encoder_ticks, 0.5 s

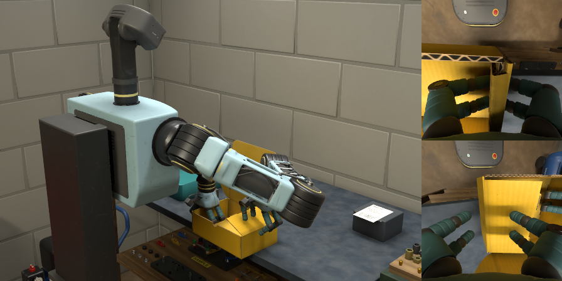R joints 49 52 -69 114 72 -74 -32, 407 -132 939, 1 29 -96, 4 96 29, 57, tips 19 -38 120, 19 35 119, -19 38 119, -19 -38 120. L joints 56 33 -88 99 58 -79 -21, 402 92 855, 0 0 -100, 0 100 0, 3, tips 19 12 106, 19 -7 103, -19 -8 104, -19 10 104. Torso joints 799. Base. Camera -669 -1120 1669, 64 71 -30, 74 -67 -1
2606,2640,1268,3340,2869,1204,1687,57,19,-38,120,19,35,119,-19,38,119,-19,-38,120,2682,2419,1047,3174,2713,1153,1810,3,19,12,106,19,-7,103,-19,-8,104,-19,10,104,799,0,0,2048

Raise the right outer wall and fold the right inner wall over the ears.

2628,2531,1201,3285,2756,1122,1767,62,19,-38,120,19,39,120,-19,39,120,-19,-38,120,2672,2417,1039,3161,2705,1169,1802,0,19,5,101,19,4,97,-19,3,96,-19,-3,96,798,0,0,2048
